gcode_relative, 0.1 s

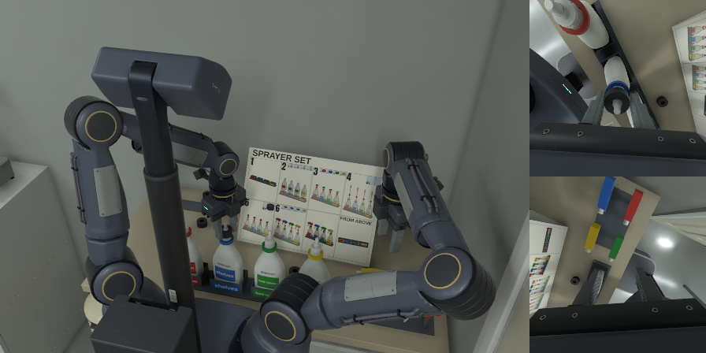R 299 -378 1138, 0 0 -100, -89 -46 0, 52. L 323 30 1058, 0 0 -100, 84 -55 0, 37. Base. Camera -577 -304 1891, 80 20 -57, 24 -97 -1

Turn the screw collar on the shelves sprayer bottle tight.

T2 G91 G1 X-0.2 Y0.5 Z-0.3 A0.0 B0.0 C0.0 S0.0
